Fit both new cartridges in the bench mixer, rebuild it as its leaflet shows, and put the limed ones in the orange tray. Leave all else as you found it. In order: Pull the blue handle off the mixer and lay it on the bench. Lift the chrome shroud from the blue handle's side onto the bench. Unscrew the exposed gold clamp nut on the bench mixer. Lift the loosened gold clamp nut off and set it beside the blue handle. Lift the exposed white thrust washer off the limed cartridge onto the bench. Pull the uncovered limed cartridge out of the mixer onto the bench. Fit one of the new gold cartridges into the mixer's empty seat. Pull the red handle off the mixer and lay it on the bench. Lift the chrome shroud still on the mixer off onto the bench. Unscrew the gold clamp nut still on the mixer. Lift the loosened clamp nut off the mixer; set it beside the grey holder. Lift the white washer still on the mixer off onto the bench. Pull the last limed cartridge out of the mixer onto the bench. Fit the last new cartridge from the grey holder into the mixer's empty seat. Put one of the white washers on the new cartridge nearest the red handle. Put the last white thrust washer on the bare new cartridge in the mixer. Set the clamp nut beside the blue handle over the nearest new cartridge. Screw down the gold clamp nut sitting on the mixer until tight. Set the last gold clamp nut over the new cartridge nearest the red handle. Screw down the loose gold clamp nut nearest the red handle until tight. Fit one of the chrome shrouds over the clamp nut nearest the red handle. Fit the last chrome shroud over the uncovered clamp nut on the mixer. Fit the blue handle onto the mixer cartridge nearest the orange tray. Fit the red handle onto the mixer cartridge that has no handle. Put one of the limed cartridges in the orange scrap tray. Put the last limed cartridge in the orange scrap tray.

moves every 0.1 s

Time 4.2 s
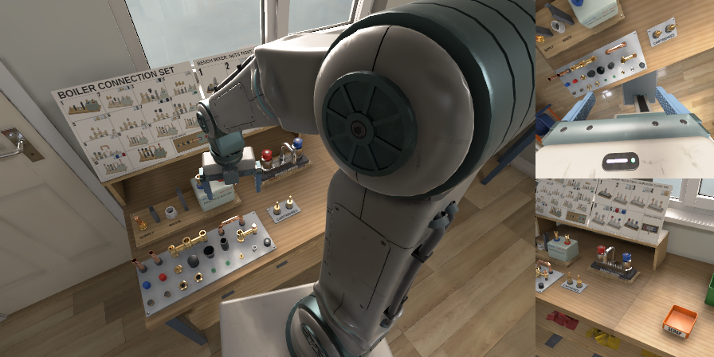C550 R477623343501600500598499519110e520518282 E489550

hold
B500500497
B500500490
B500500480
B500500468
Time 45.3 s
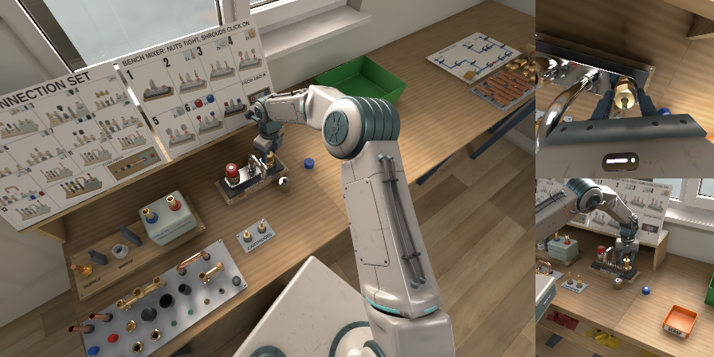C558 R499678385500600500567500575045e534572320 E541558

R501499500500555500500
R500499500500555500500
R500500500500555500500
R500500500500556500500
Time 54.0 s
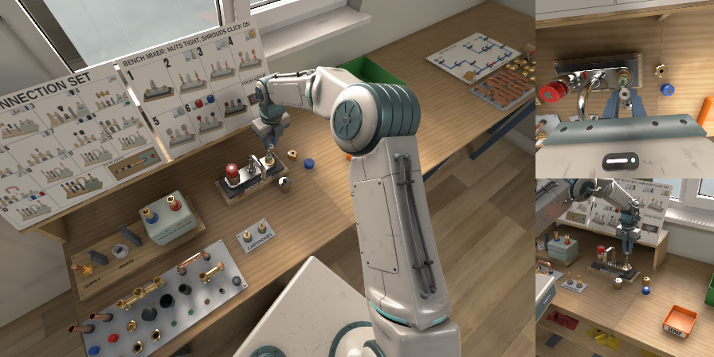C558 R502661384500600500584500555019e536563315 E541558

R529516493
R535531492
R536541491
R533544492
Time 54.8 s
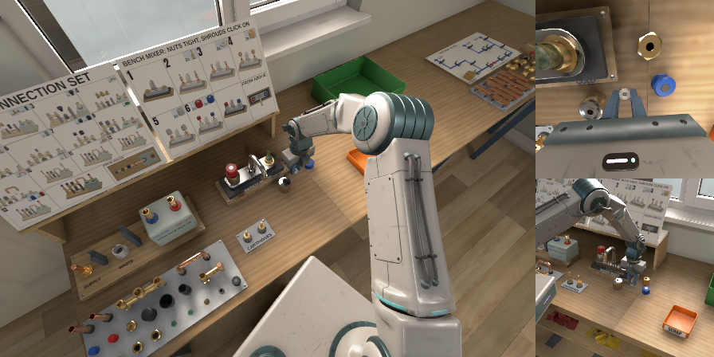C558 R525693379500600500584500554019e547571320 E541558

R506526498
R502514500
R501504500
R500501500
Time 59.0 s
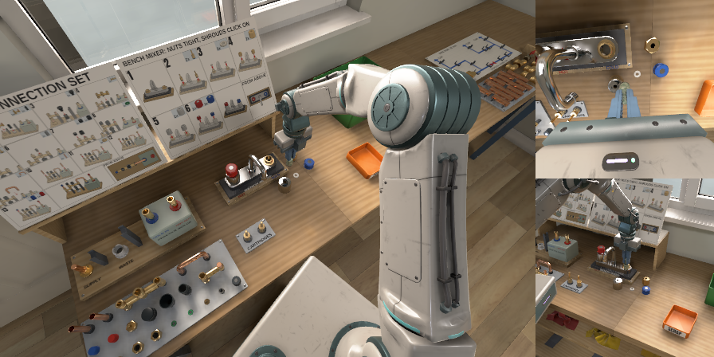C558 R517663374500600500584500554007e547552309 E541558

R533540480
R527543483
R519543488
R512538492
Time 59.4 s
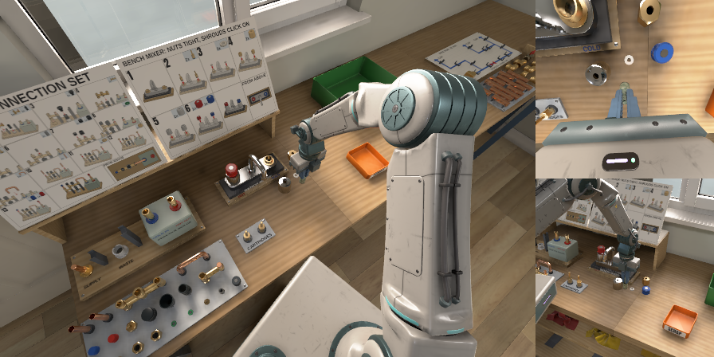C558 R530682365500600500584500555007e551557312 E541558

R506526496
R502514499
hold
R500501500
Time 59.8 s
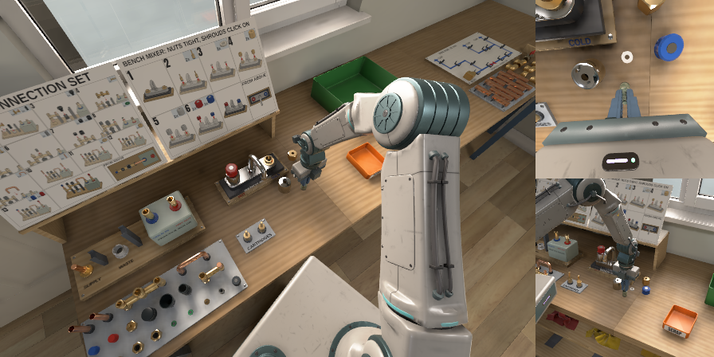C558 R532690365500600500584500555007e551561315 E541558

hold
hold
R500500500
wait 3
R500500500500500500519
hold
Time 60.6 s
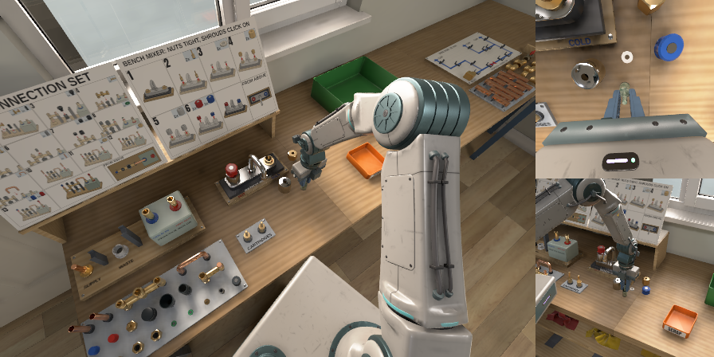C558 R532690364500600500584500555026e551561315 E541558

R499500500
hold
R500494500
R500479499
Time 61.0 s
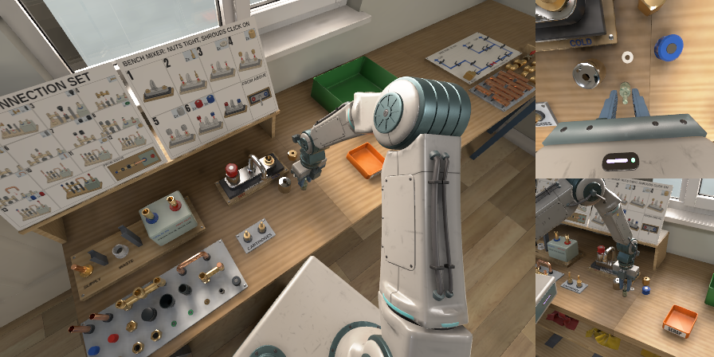C558 R532688364500600500584500555026e551561315 E541558

R497465496
R490459489
R482463480
R472473470
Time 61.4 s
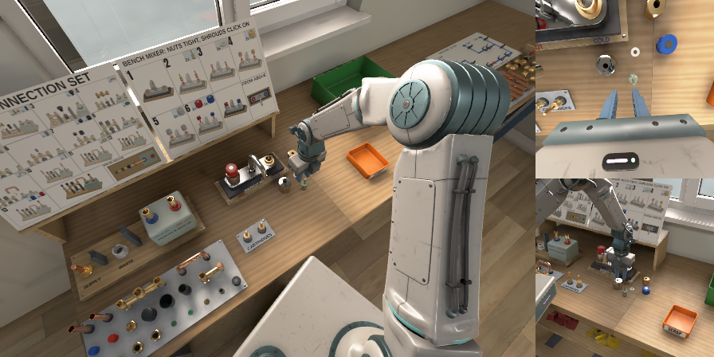C558 R527673359500600500584500554026e550550307 E541558

R466484463
R464494460
R463500460
R463504459
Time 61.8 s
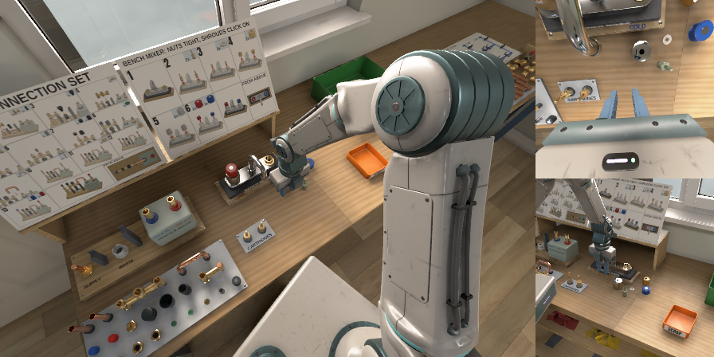C558 R512671343500600500584500555026e541542300 E541558

R463507460
R464509460
R467510463
R473509469
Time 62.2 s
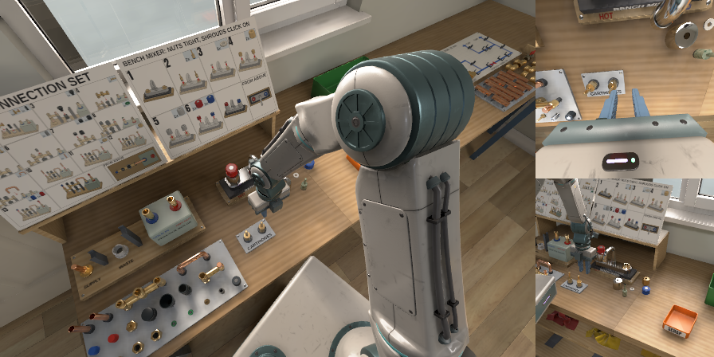C558 R499674329500600500584500555026e529540295 E541558

R481507478
R489505487
R494503494
hold
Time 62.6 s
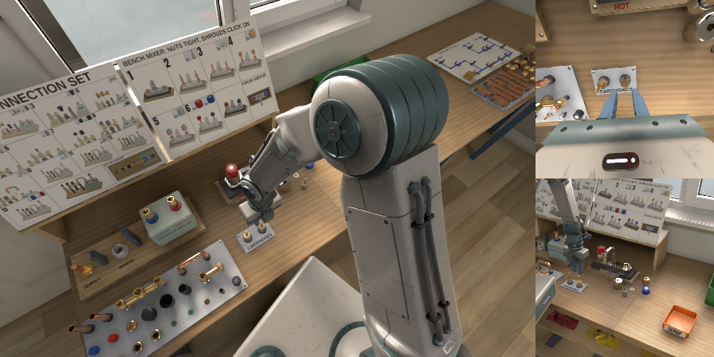C558 R493676322500600500584500555026e523540293 E541558

hold
R500499500
hold
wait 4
R500514501
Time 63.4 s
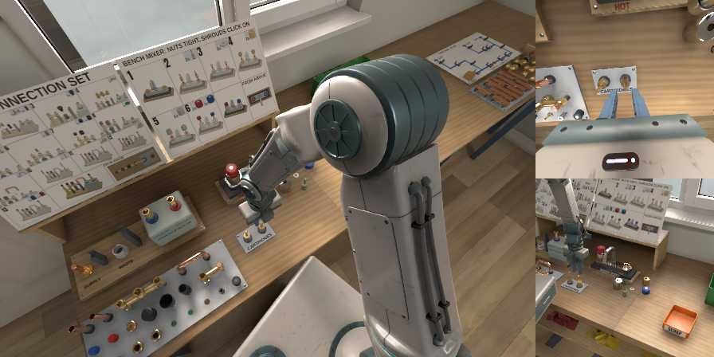C558 R493676322500600500584500555026e523540293 E541558

R501527501
R501531501
R500523500
R501513499
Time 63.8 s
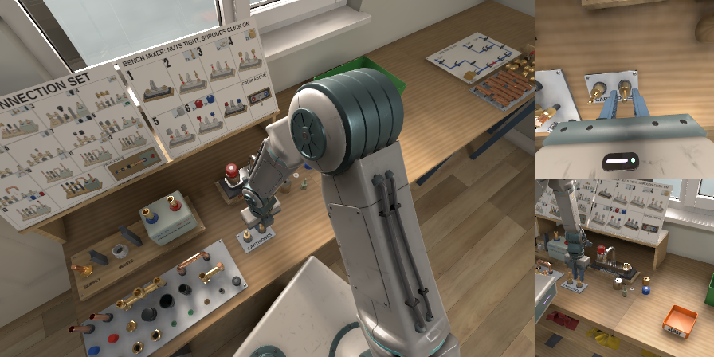C558 R493687323500600500584500555026e518547299 E541558

hold
hold
hold
hold
R500500500500500500474
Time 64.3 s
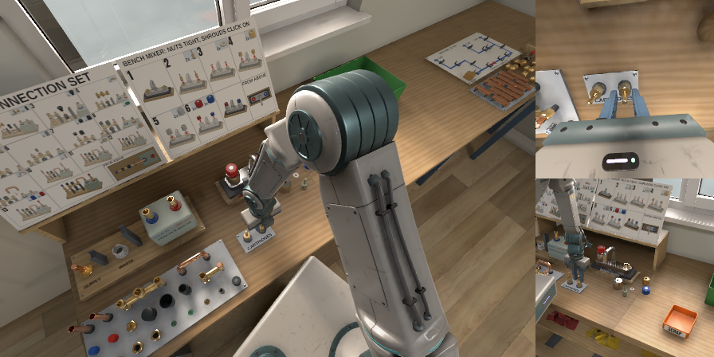C558 R493688322500600500584500555026e517548299 E541558

hold
hold
hold
R500498500
R500486500
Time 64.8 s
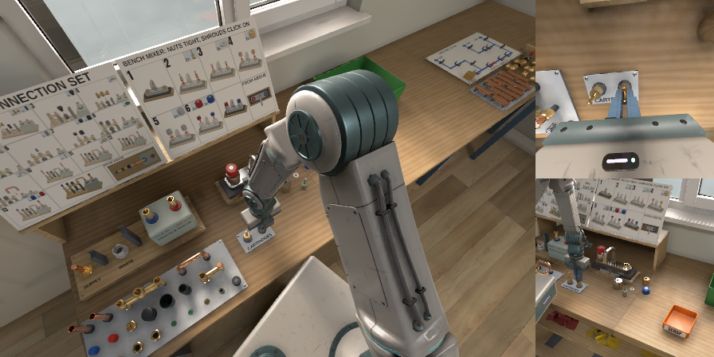C558 R493688322500600500584500555007e518548299 E541558

R500472500
R500456500
R500447502
R501443509
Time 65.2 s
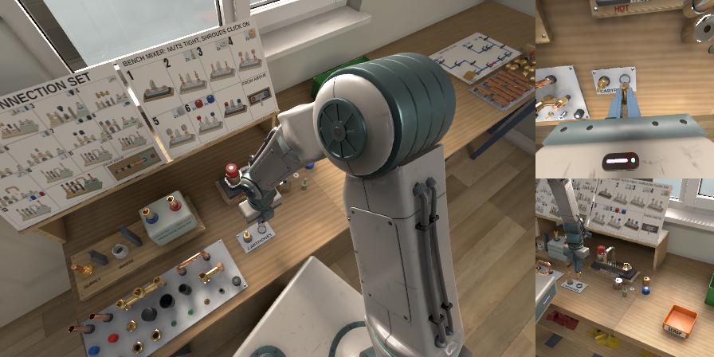C558 R493675323500600500584500555007e525538291 E541558

R502445518
R503451529
R504458538
R504466545
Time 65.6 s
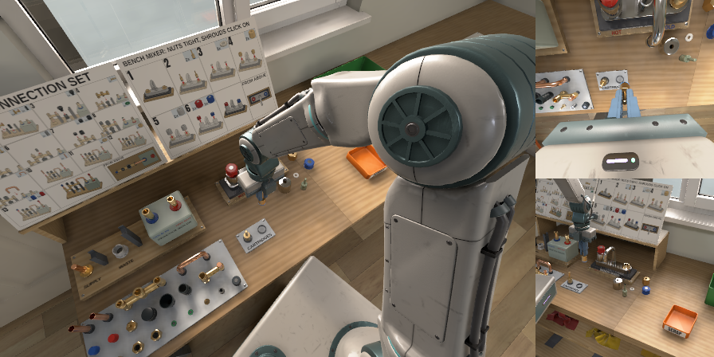C558 R494651333500600500584500555007e534531285 E541558

R505472550
R505480554
R506488556
R505497557
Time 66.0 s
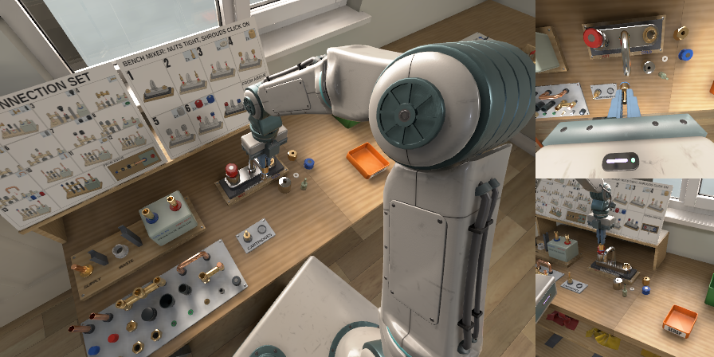C558 R496642355500600500584500555007e536536293 E541558

R505506557
R505517553
R505528547
R504539537
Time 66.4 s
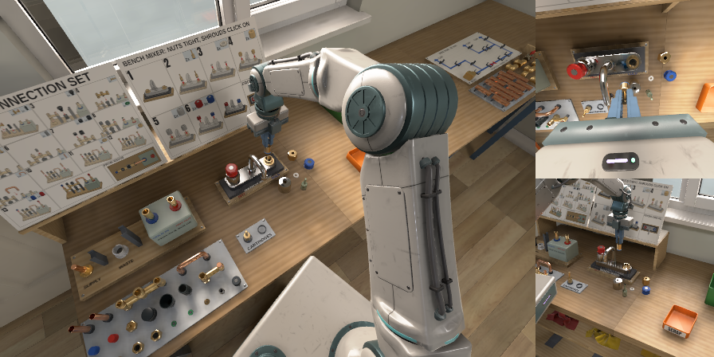C558 R499648376500600499584500554007e535551307 E541558

R503546528
R501545517
R501538508
R500525503
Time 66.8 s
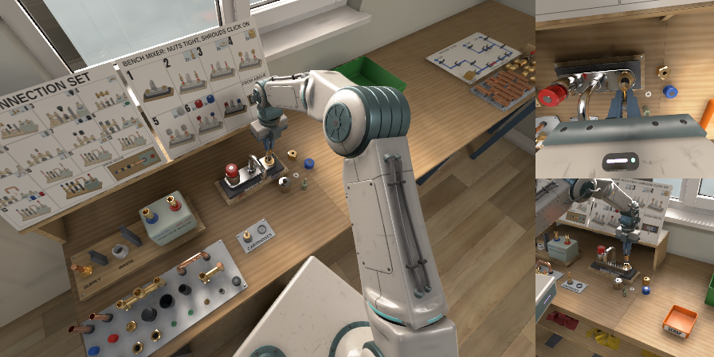C558 R499666385500600499584500554007e533565316 E541558

R500513500
hold
R500501499
hold
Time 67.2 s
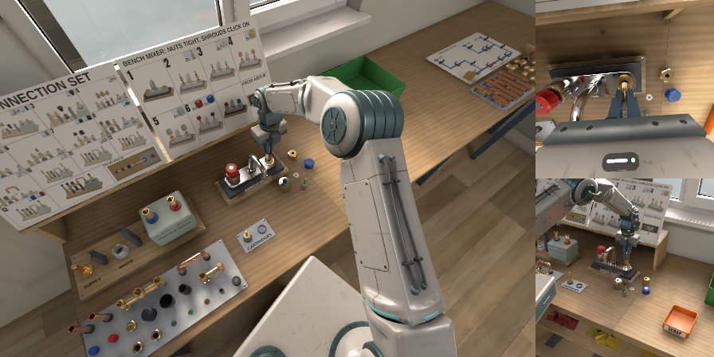C558 R499669385500600500584500554007e533567317 E541558

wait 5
R500500499
R500502499
R500503500
R500504500
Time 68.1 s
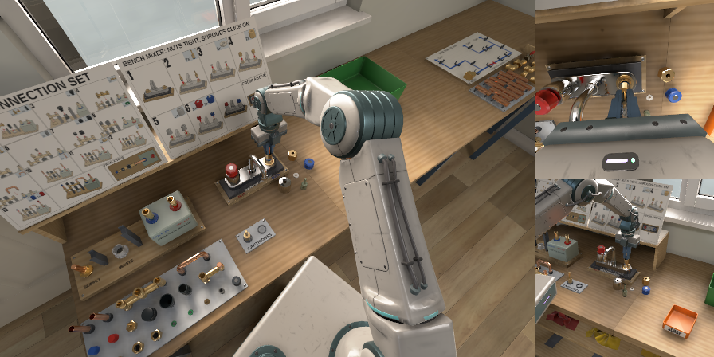C558 R499670385500600500584500554007e533567317 E541558

R500505500
R500505499
R500505500
R500505500
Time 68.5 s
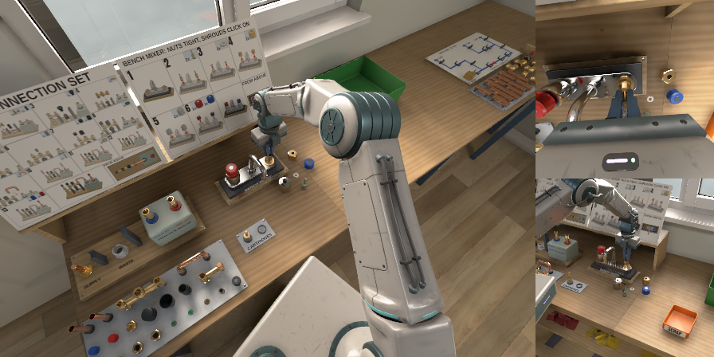C558 R499672385500600500584500555007e533568318 E541558

R500505500
R500504499
R500504499
R501503500
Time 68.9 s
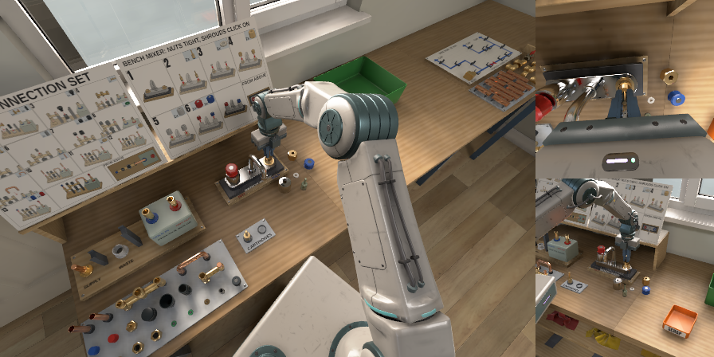C558 R499674385500600500584500555007e532569318 E541558

hold
R500500500
hold
hold
R500500500500500500519
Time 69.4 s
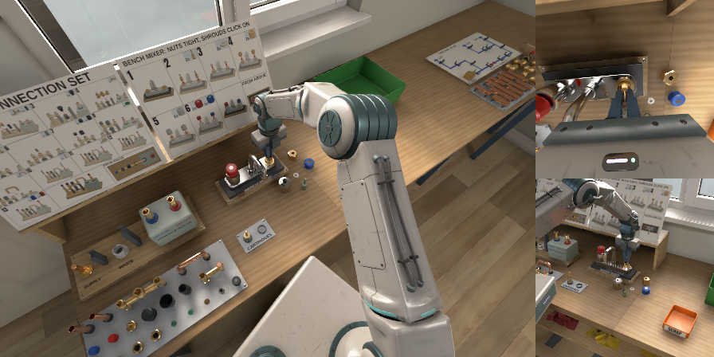C558 R499675385500600500584500554007e532570318 E541558

hold
R500499500
hold
R500491499
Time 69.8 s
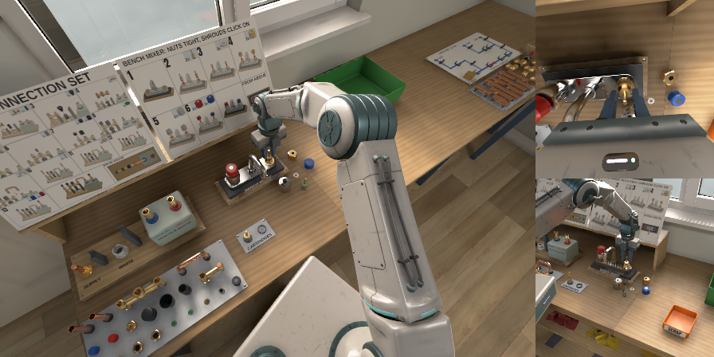C558 R499675385500600500584500554026e532570318 E541558

R500476499
R497461498
R492453495
R484454490500500500532
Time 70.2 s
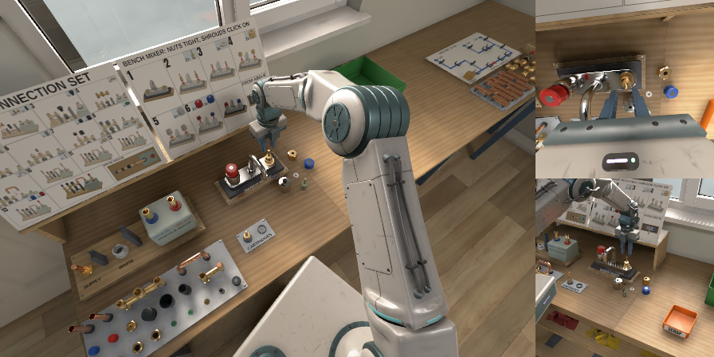C558 R498661384500600500584500554026e533562314 E541558

R476458484
R467468478
R461480474
R458496473
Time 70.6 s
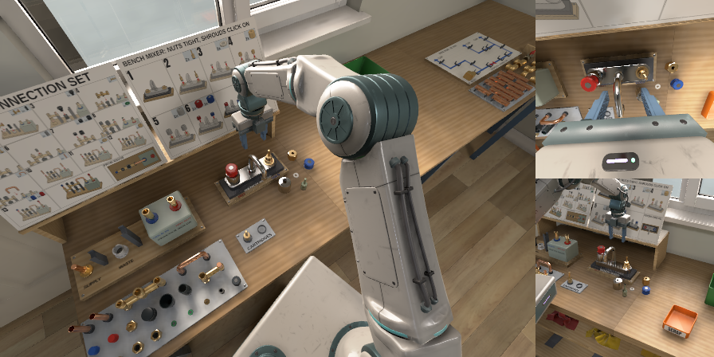C558 R485648376500600501584500554058e528554308 E541558

R459511473
R465525477
R472536482
R482540488
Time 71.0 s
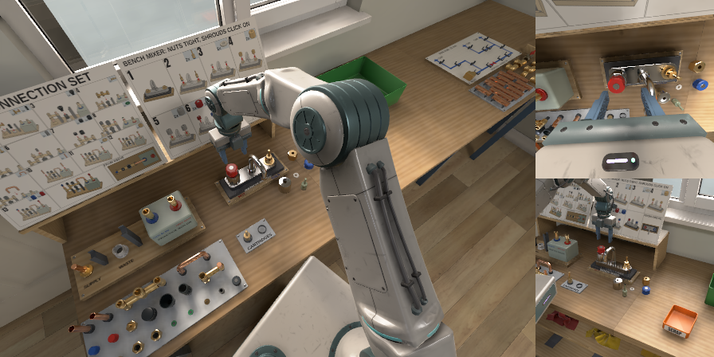C558 R471656367500600500584499554058e519556306 E541558

R490535493
R496527496
R498520498500500501500
R500514499
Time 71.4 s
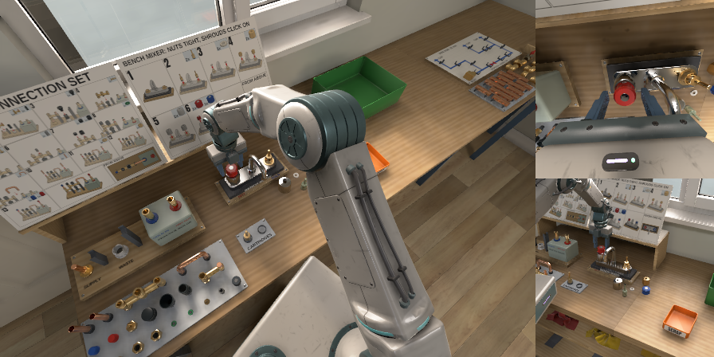C558 R468668365500600500584500554058e515562309 E541558

hold
hold
hold
hold
hold
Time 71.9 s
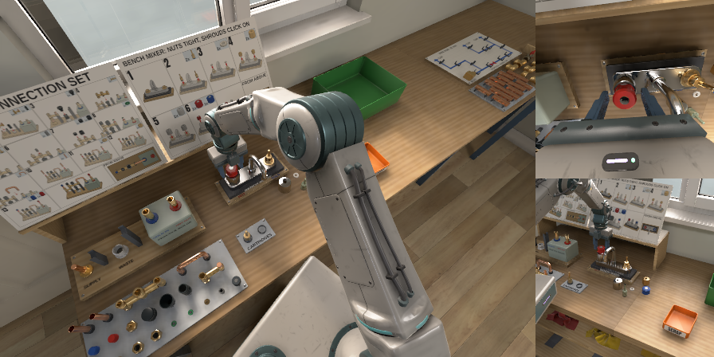C558 R468670365500600500584500554058e515562309 E541558

hold
hold
R500500500500500500460
R500500500500500500460
R500500500500500500460
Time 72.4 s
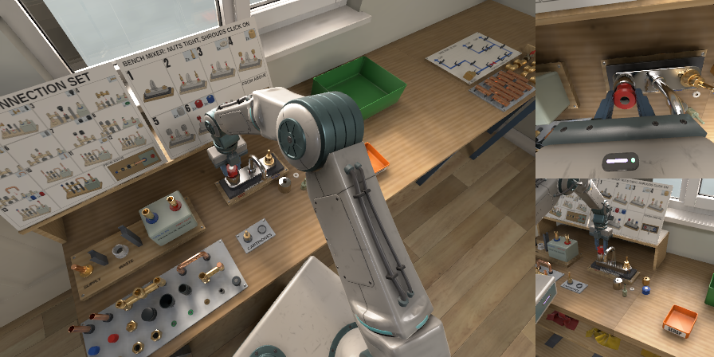C558 R468670365500600500584500554037e515562309 E541558

R500500500500500500490
R500494500500500500490
R500484500500500500490
R501471498
R502462496
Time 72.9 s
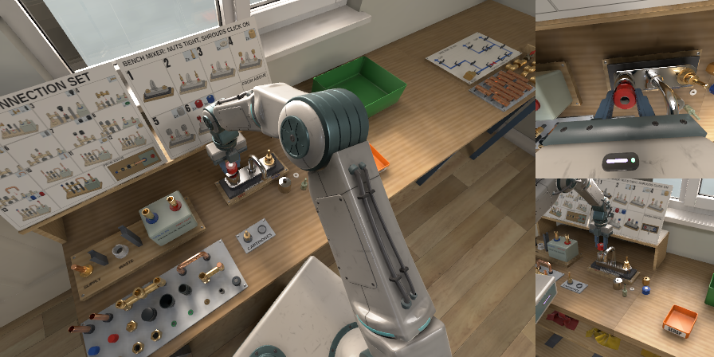C558 R468664364500600500584500554037e516559307 E541558

R506469490
R511487482
R514511476
R516530473
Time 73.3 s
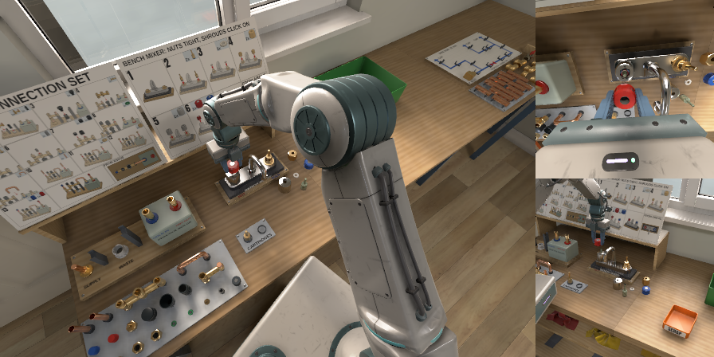C558 R471658358499600500584500554037e520551303 E541558

R515543474
R514548476
R511550479
R510551482
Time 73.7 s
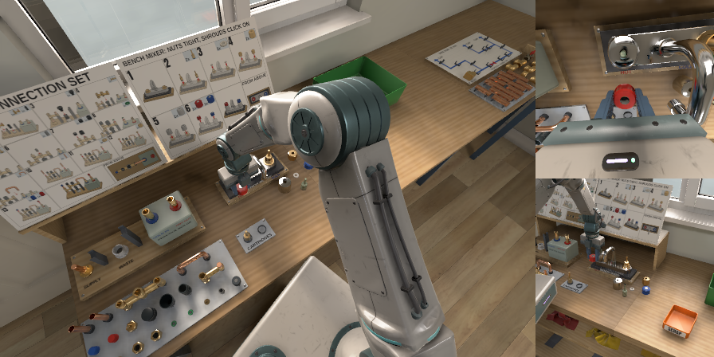C558 R477677348500600500584500554037e518554305 E541558

R508549487
R506543491
R503532495
R501520497
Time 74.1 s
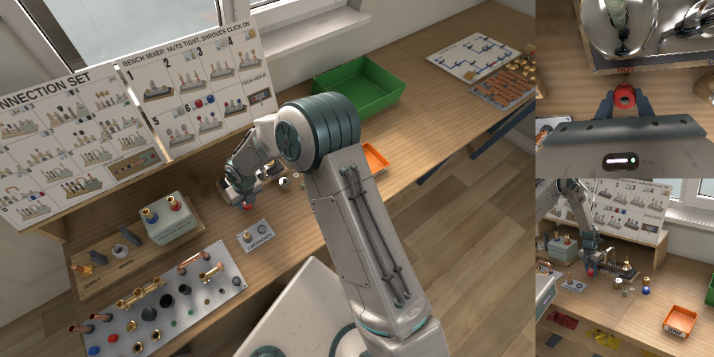C558 R479695344500600500584500554037e514563309 E541558

R500509499
R500503500
hold
hold
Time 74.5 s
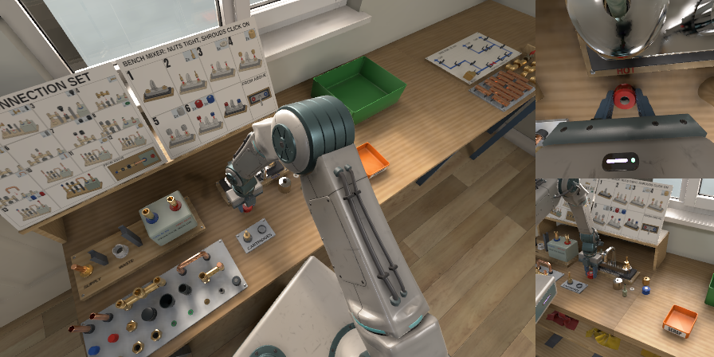C558 R479697344499600500584500554037e513565310 E541558

R500500500500500499521
R500497501
R496483506500500500500
R492469514500500501508
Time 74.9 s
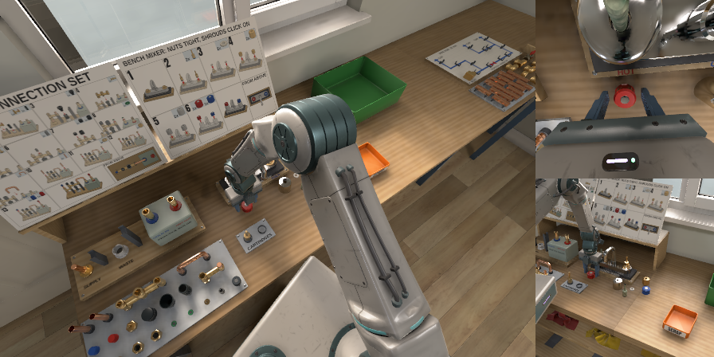C558 R478693346500600500584500554066e514564309 E541558

R485464526
R481468535
R479476536
R483484531
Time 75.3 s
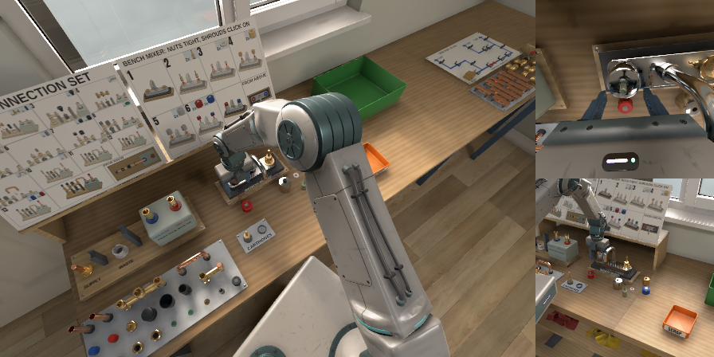C558 R471681359500600500584500554066e515563310 E541558

R487491522
R490494516
R495497509
hold
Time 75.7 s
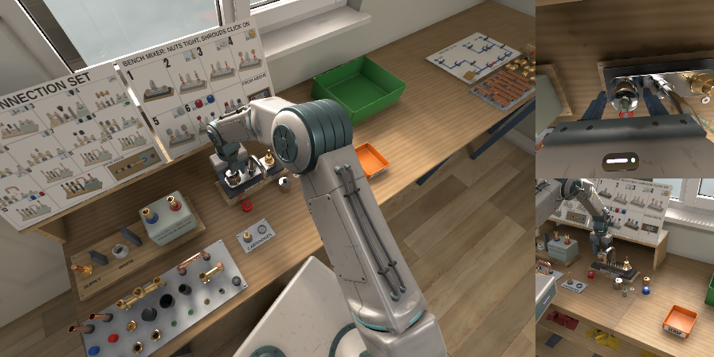C558 R468679365500600500584500554066e514568311 E541558

hold
hold
R500500500500500500460
R500500500500500500460
R500500500500500500460
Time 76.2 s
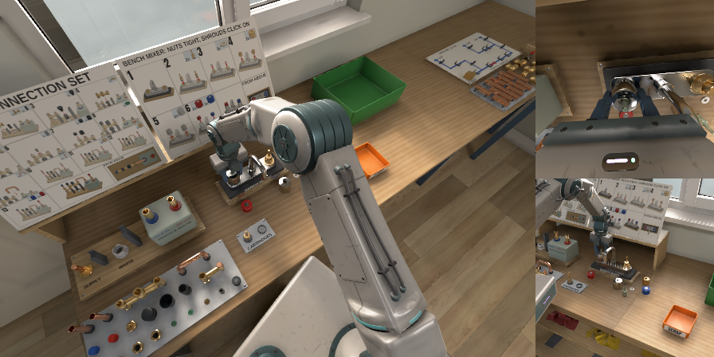C558 R468679365500600500584500554047e514568312 E541558

R500500500500500500490
R500500500500501500490
R500495500500505500490
R500489500500509500500
R500477500500512500500
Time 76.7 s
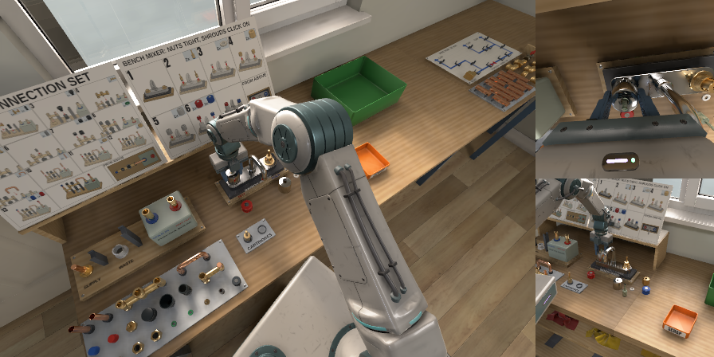C558 R468677365500600500587500549047e514567311 E541558

R500469499500511500500
R500458500500511500500
R500452499500511500500
R498456491500511500500
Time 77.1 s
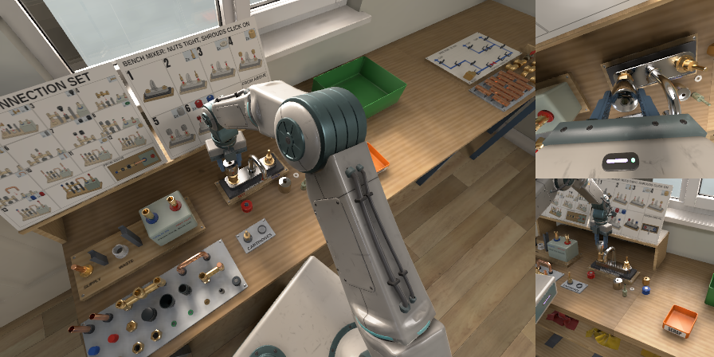C558 R468661365500600500594500535047e515558306 E541558

R496470482499511500500
R492491470499511500500
R491510462499511499500
R490526459500511499500
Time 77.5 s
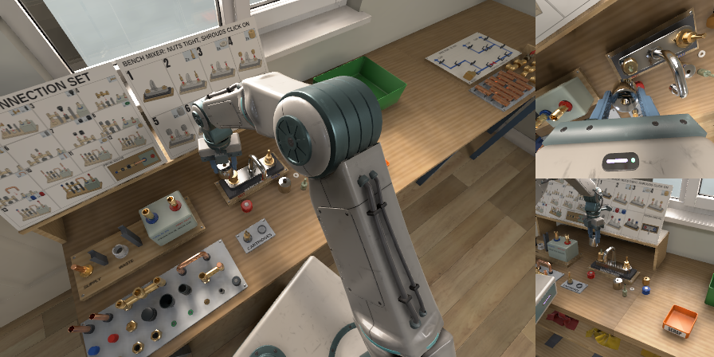C558 R465656354500600500598500519047e513550298 E541558

R491535462500511500500
R493542468500511500500
R494545473500511500500
R495549477500510500500
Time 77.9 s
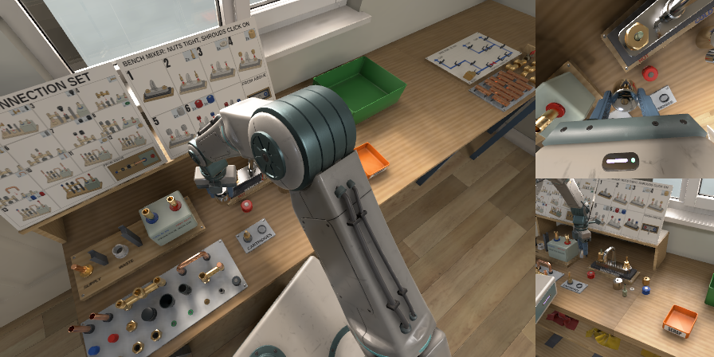C558 R462672340500600500600500504047e506552296 E541558

R496549482500510500500
R498545488500511500500
R499537494500511500500
R500524497500511501500
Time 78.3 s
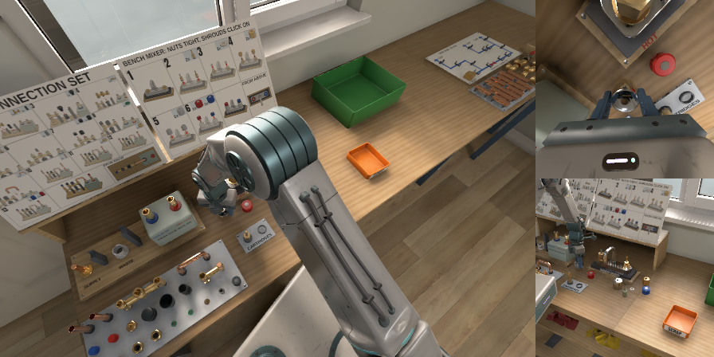C558 R460691335501600499599499488047e498562298 E541558

R501513499500510500500
R500505499500507500500
hold
hold
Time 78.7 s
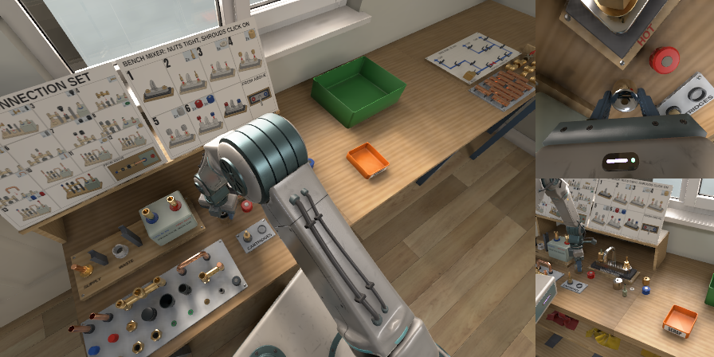C558 R460694335500600500598500478047e496564299 E541558

hold
R500500500500500500500
hold
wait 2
R500500500500500500520
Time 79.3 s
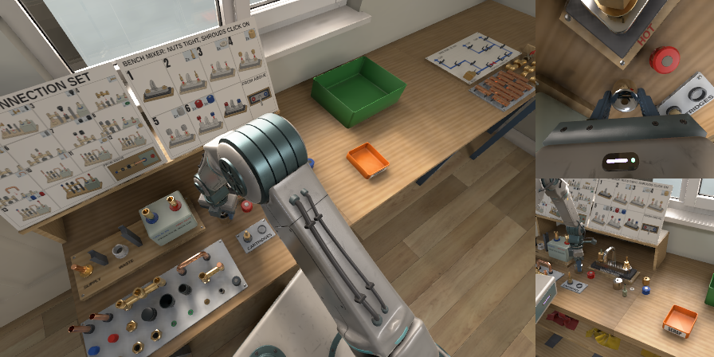C558 R460694334500600500598500478047e496564298 E541558

hold
R501500500500499500500
hold
R501495501500502500500
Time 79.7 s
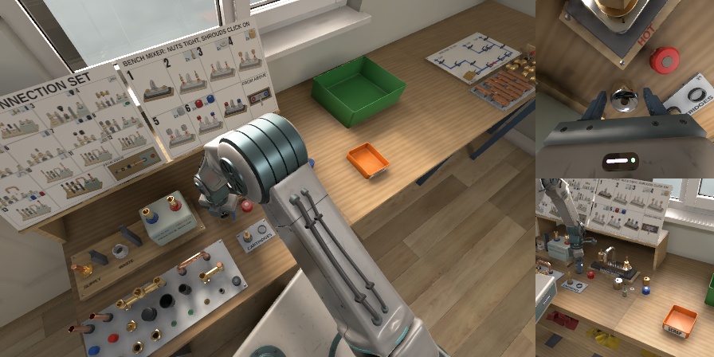C558 R460694335500600500598500479067e496564298 E541558

R500486501500509500500
R501475504500516500500
R502468509500518500500
R504465515500518500486
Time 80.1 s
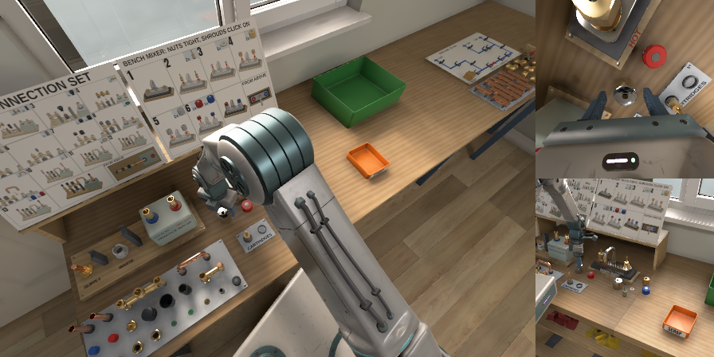C558 R461685336500600500592500461067e497558295 E541558

R505467521500518500500
R506471526500519500500
R507476531500519500500
R509482534500518500500
